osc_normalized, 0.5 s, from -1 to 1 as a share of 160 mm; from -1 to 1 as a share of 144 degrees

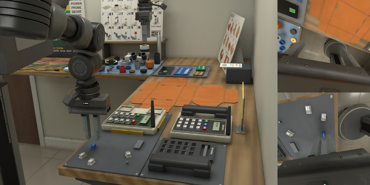R 416 -261 847, 0 0 -100, -100 7 0, 17. L 494 395 1030, 0 0 -100, 0 -100 0, 110. Base. Camera 691 -1047 1240, -16 94 -31, 99 15 -5

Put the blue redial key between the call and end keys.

[0.001, -0.015, -0.037, 0.001, 0.000, -0.022, 0.69, 0.000, 0.000, 0.000, 0.000, 0.000, 0.000, -1.00, 0.000, 0.000, 0.000]
